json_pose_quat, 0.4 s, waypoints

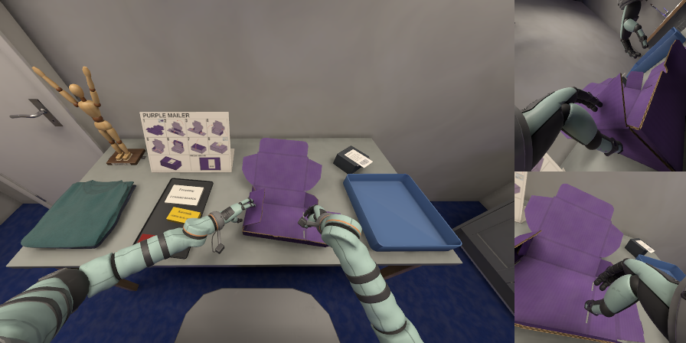R 379 -168 123, 13 34 -93, 90 -44 -3, 29, tips 13 18 105, 18 60 106, 3 60 105. L 428 42 87, 40 -46 -79, -51 60 -61, 66, tips 12 0 104, 18 -79 106, 4 -79 105. Base. Head 0 45. Camera 98 1 685, 67 0 -74, 0 -100 0
{"right": {"position": [0.379, -0.168, 0.123], "rotation": [0.112, -0.835, -0.519, -0.147], "gripper": 0.029, "thumb": [0.013, 0.018, 0.105], "index": [0.018, 0.060, 0.106], "middle": [0.003, 0.060, 0.105]}, "left": {"position": [0.428, 0.042, 0.087], "rotation": [0.113, -0.327, 0.888, -0.304], "gripper": 0.066, "thumb": [0.012, 0.000, 0.104], "index": [0.018, -0.079, 0.106], "middle": [0.004, -0.079, 0.105]}, "base": [0.000, 0.000, 0.000], "head": [0.001, 0.785]}

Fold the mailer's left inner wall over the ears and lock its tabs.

{"right": {"position": [0.413, -0.211, 0.121], "rotation": [0.141, -0.895, -0.393, -0.157], "gripper": 0.028, "thumb": [0.012, 0.018, 0.104], "index": [0.017, 0.059, 0.106]}, "left": {"position": [0.428, 0.041, 0.086], "rotation": [0.113, -0.328, 0.888, -0.301], "gripper": 0.065, "thumb": [0.012, -0.001, 0.104], "index": [0.018, -0.075, 0.106], "middle": [0.004, -0.078, 0.105]}, "head": [-0.001, 0.787]}
